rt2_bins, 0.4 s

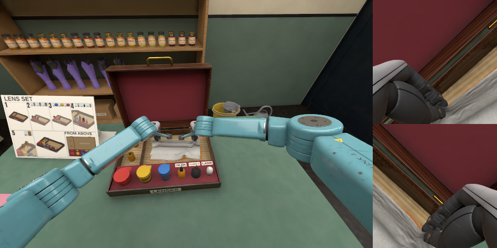R 605 -88 67, 7 0 -100, 100 0 7, 0, tips 14 41 122, 22 50 125, 8 52 127. L 618 94 67, 9 0 -100, -100 0 -9, 0, tips 13 -43 123, 22 -51 126, 4 -55 123. Base. Head -5 42. Camera 131 -7 595, 74 -6 -67, -9 -100 0

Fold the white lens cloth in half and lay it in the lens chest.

0 111 128 148 127 134 128 255 128 128 128 128 128 128 128 128 128 110 128 148 129 138 128 255 128 128 128 128 128 128 128 128 128 128 128 128 128 128
